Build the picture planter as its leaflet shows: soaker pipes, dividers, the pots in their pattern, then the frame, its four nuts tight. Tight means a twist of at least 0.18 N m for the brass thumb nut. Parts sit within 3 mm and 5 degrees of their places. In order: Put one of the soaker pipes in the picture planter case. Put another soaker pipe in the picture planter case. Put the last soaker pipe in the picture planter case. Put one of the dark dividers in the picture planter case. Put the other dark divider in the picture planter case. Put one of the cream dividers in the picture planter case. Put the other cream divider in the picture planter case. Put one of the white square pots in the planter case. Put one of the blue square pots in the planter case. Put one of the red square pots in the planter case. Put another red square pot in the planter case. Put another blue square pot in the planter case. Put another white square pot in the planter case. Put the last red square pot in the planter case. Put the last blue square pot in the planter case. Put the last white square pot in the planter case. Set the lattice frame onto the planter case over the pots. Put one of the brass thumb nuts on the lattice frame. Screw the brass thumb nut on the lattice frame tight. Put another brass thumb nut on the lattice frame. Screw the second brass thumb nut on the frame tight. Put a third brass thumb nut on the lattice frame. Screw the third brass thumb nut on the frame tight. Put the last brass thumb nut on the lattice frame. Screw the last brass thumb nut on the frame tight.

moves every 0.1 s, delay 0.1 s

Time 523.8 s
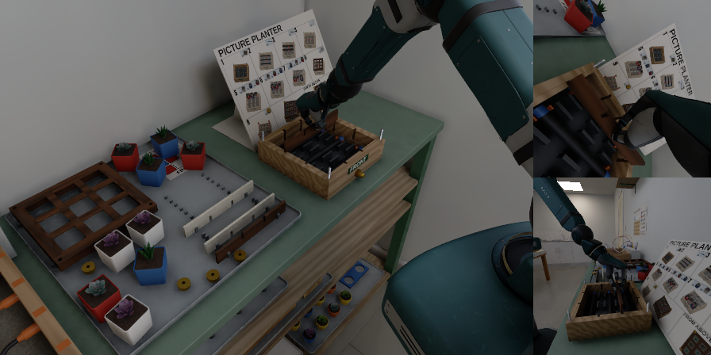C540 R531658493521594527430495571000t515539624i516555626m507545563e565544406

R499503501
R501503500
hold
hold
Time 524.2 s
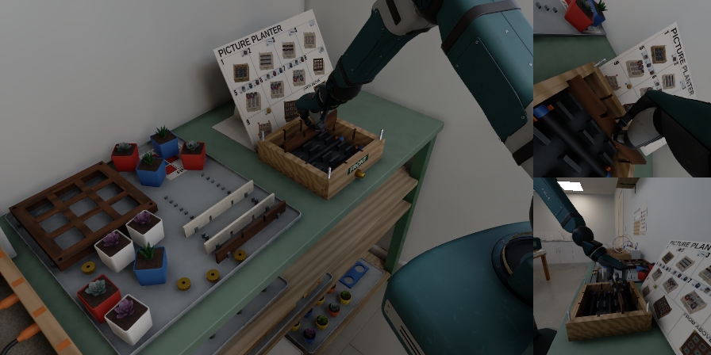C540 R531659494521594527430496571000t515539624i517555626m507545563e564544406

hold
R500497500
R500494500
R500495499
R500498498t502507498i501492498
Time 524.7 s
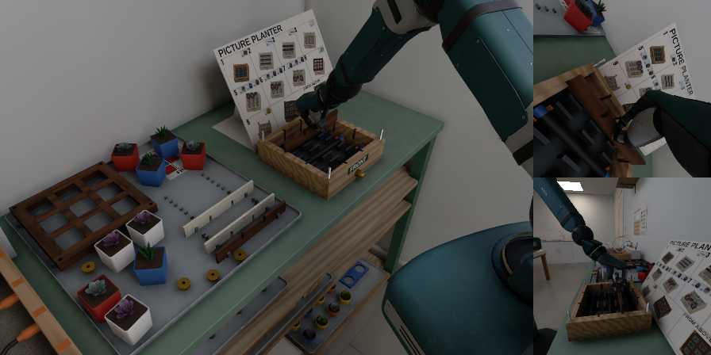C540 R531658494521594527430495571000t515539624i517555626m507545563e565544406

R499500499
R499501500
R500502500
R501502499
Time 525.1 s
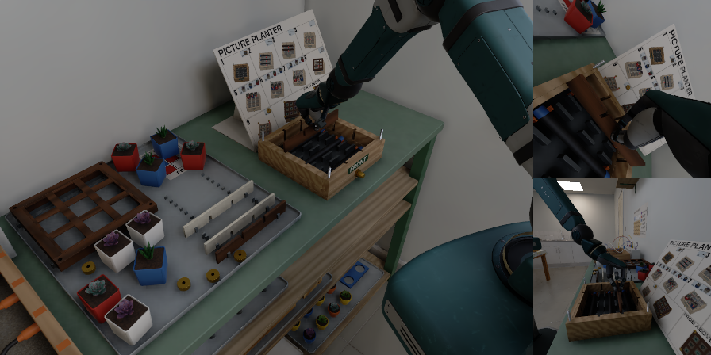C540 R531657493521594527430496571000t516538624i516555626m507545562e565543405

R500502499
R499502500
R499502501
R500503500
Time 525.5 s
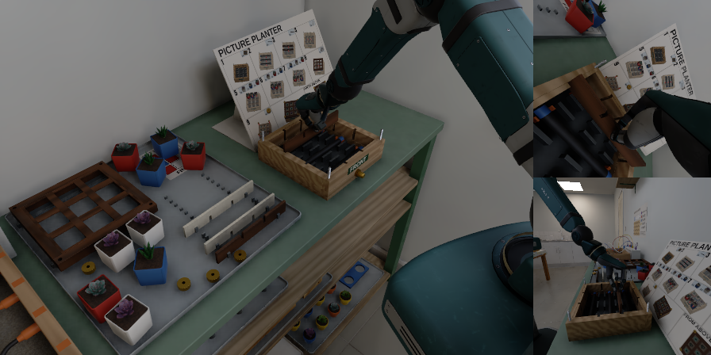C540 R531658493521594527430495571000t516538624i516554626m507545562e564544406

hold
hold
hold
R500496500
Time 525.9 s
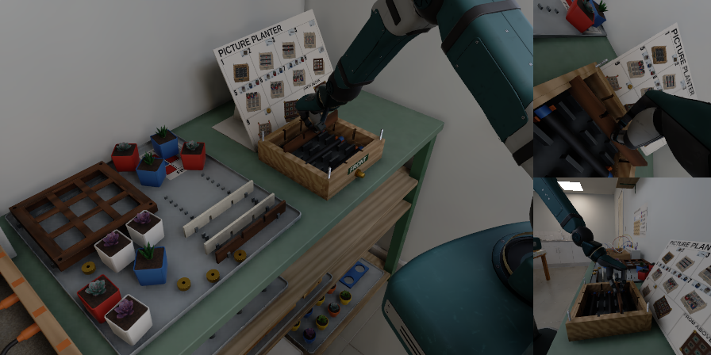C540 R531659493521594527430495571000t516538624i516554626m507545562e564544406

R500493500
hold
hold
R499500501
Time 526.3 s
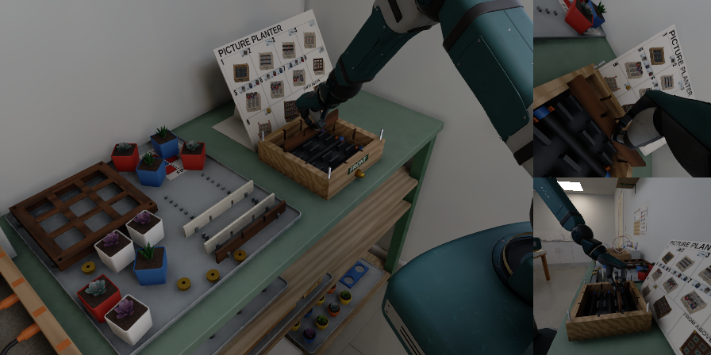C540 R531657493521594527430495571000t516538624i516554626m507545562e565543405

R498501501
R499502500
R501503499
R500503499
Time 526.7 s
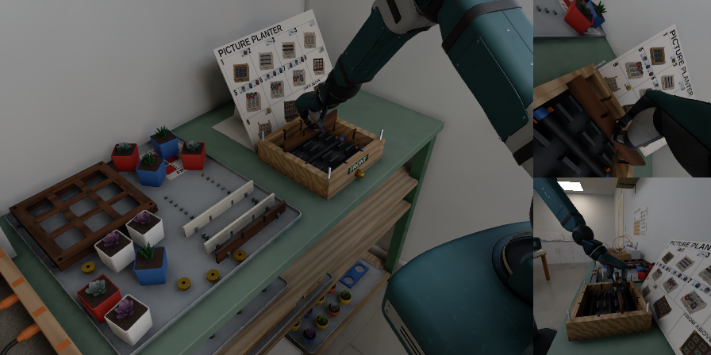C540 R531658493521594527430495571000t515538624i516554626m507545562e564544406

R499502500
R499502500
R500503499
hold
